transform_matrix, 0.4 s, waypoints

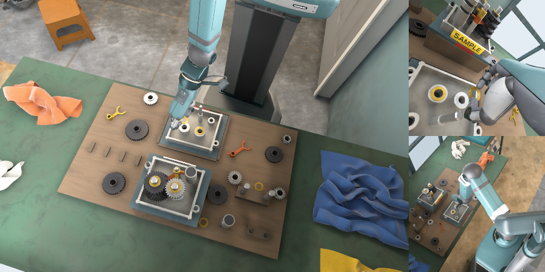R 523 -108 97, 0 0 -100, 97 -26 0, 12, tips 17 27 107, 17 65 107, 7 44 65. Base. Camera 864 81 858, -38 -13 -92, -38 93 3
matrix: 0.259 0.966 -0.003 0.523 0.966 -0.259 0.001 -0.108 0.000 -0.003 -1.000 0.097; gripper: 0.012; thumb: 0.017 0.027 0.107; index: 0.017 0.065 0.107; middle: 0.007 0.044 0.065
base: 0.000 0.000 0.000

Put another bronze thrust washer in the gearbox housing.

matrix: 0.259 0.966 -0.003 0.523 0.966 -0.259 0.000 -0.108 -0.001 -0.003 -1.000 0.054; gripper: 0.000; thumb: 0.017 0.030 0.106; index: 0.018 0.061 0.106
